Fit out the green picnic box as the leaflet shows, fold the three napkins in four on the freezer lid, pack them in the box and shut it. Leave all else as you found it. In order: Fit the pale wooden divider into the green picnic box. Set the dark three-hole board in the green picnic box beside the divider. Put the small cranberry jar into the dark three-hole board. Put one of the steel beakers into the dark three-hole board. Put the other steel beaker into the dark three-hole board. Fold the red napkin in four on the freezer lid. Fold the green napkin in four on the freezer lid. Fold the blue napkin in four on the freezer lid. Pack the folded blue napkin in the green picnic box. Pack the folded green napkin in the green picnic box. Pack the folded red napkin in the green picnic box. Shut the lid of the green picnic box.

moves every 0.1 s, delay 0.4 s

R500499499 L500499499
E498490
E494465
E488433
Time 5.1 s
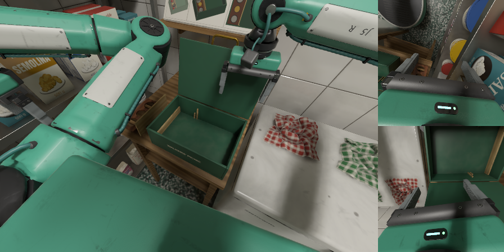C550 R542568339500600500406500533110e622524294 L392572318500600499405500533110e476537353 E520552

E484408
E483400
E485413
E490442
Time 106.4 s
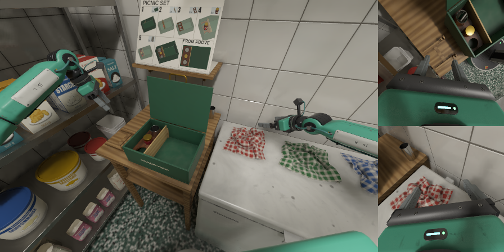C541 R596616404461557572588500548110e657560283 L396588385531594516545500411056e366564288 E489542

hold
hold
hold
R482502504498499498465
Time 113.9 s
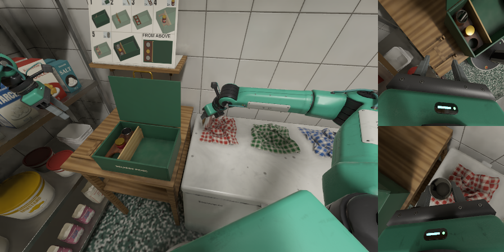C542 R525614396472584547586500552049e625557334 L373588366528594520559500419056e359563266 E480543

R487487465499503500500e490493508
R480490470499503500500e480494516
R472493476500503500500e471495522
R469495479500503500500
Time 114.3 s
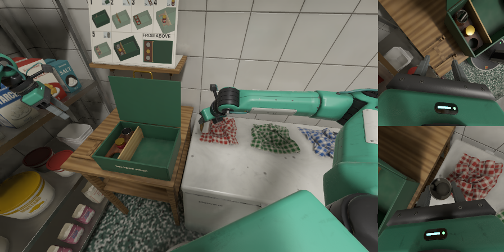C542 R521608380474583549589500546049e626556334 L373588366528594520559500419056e359563266 E480543

R468494479500503500500
R469493479500503500500
R470494479500502500500
R469495479500502500500
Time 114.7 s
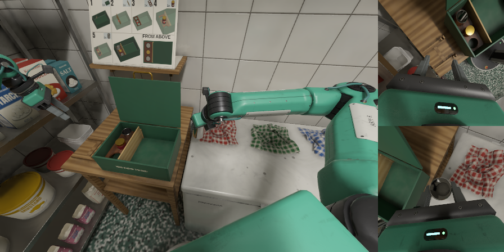C542 R511605368477584550591500542049e618554340 L373588366528594520559500419056e359563266 E480543

R468495480500503500500e453495517
R465496485500505500500e449496516
R461497490500506500500e446497514
R459499492500506500500
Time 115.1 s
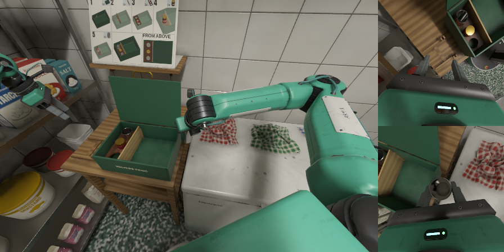C542 R497602359479584550592500538049e602553349 L373588366528594520559500419056e359563266 E480543

R460500493500506500500
R460499493500506501500
R461499492501507501500
R461499492501507500500
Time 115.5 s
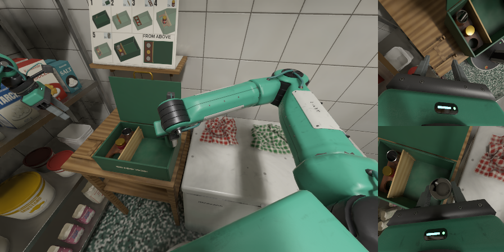C542 R481602353484584552595500531049e579552356 L373588366528594520559500419056e359563266 E480543

R460499492500506500500e450500495
R460499493500506501500e454499493
R461499493500507501500
R464499495500508500500
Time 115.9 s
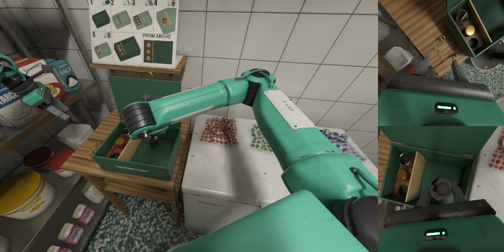C542 R465602350488584553598500522049e556552358 L373588366528594520559500419056e359563266 E480543

R466499497501509500500
R468500498501509501500
R468500498500509501500e463493484
R468500498500509501500e461487481
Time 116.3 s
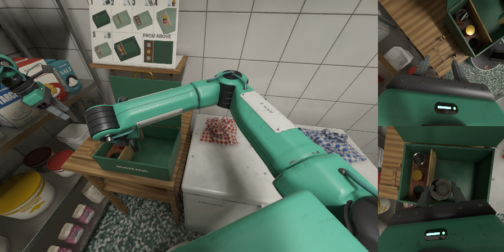C542 R444602347495584554600500510049e535552355 L373588366528594520559500419056e359563266 E480543

R468500498501509501500e463495480
R476502499501506500500e473501484
R485505501500503500500e482504489
R489505502e487505492
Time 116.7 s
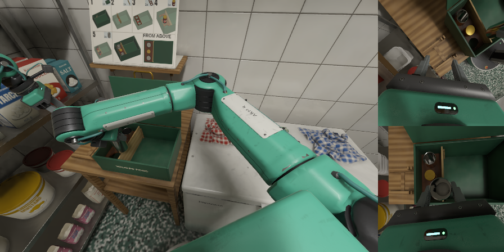C542 R429602346503584554600500495049e517551348 L373588366528594520559500419056e359563266 E480543

R490506502500501501500e489508493
R493511500
R498517499
R502520500
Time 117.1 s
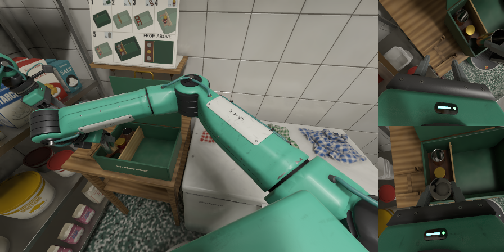C542 R420604346508584554599499487049e505550341 L373588366528594520559500419056e360563266 E480543

R502519500
R502511499
hold
hold
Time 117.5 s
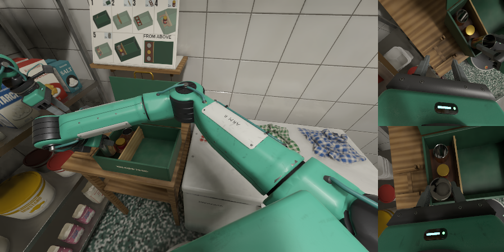C542 R416611347508584554599500486049e502554339 L373589366528594520559500419056e360563266 E480543

hold
R505502498500501500500
R508506498500502500500
R506508498500502500500
R503508499
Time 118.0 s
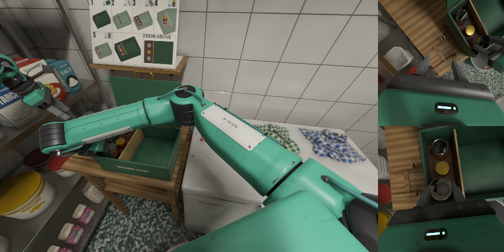C542 R416615347507584554599500486049e502557339 L373588366528594520559500419056e360563266 E480543

R501508499
R501508499
R502508499
R502507499
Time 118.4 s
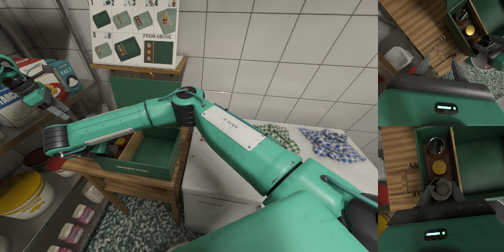C542 R418618346509584554599500484049e503559339 L373588366528594520559500419056e360563266 E480543

hold
R501500500
hold
hold
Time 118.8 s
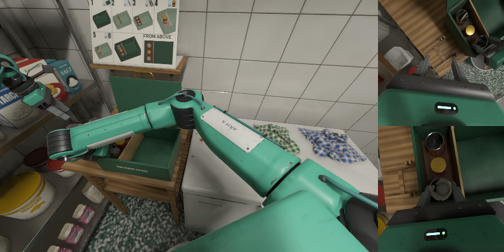C542 R418622346509584554599500484049e503561339 L373588366528594520559500419056e360563266 E480543

R501503499
R501508499
R501510499
R502509499
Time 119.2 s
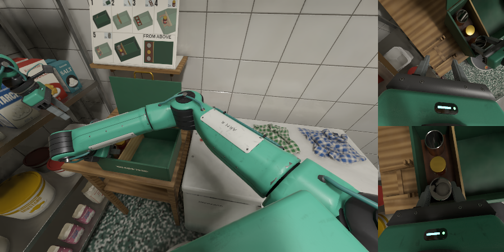C542 R418623346509584554599500484049e502562339 L373588366528594520559500419056e360563266 E480543

R502509499
R501509499
R501505499
hold
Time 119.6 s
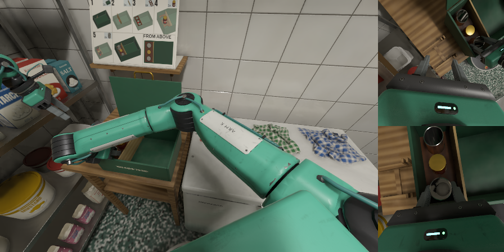C542 R418627346509584554599500484049e502564339 L373588366528594520559500419056e360563266 E480543

hold
R501501499500500500510
R501499499500500500508
R501497499
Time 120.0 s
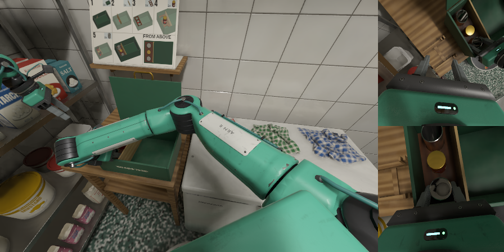C542 R418630347509584554599500484049e502565338 L373588366528594520559500419056e359563266 E480543

R502493499
R502484499
R502474499
R501469499
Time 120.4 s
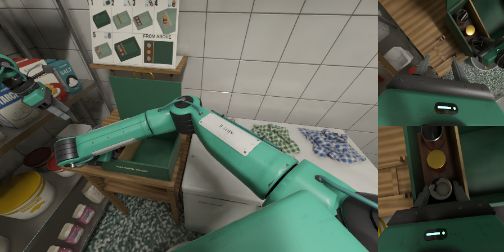C542 R418630346509584554599500484057e502565338 L373589366528594520559500419056e360563266 E480543

R501470500
R502481500
hold
hold
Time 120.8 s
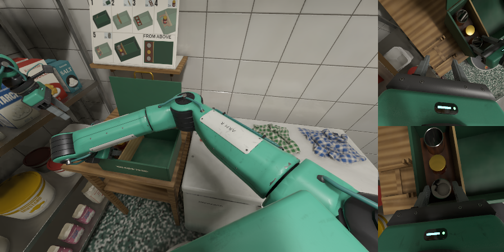C542 R418623346509584554599500484057e502562339 L373588366528594520559500419056e360563266 E480543

hold
hold
R515491499499494500496 L503500495499501501496
R529484499497488500500 L504501491499501502500
